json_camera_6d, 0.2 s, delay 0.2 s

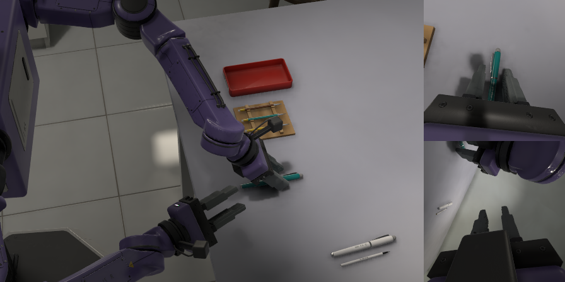R 41 113 1349, 80 -45 39, -39 -89 -23, 28. L 146 78 1552, 60 43 67, 20 73 -65, 34. Camera 1983, -1 -66 -75
{"right": {"position": [0.041, 0.113, 1.349], "rotation": [-0.452, -0.035, 0.891, -0.390, -0.891, -0.233], "gripper": 0.028}, "left": {"position": [0.146, 0.078, 1.552], "rotation": [0.771, -0.529, -0.354, 0.204, 0.733, -0.649], "gripper": 0.034}}

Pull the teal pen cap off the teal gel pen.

{"right": {"position": [0.042, 0.113, 1.350], "rotation": [-0.453, -0.035, 0.891, -0.390, -0.891, -0.233], "gripper": 0.028}, "left": {"position": [0.146, 0.077, 1.551], "rotation": [0.772, -0.528, -0.354, 0.205, 0.734, -0.648], "gripper": 0.000}}
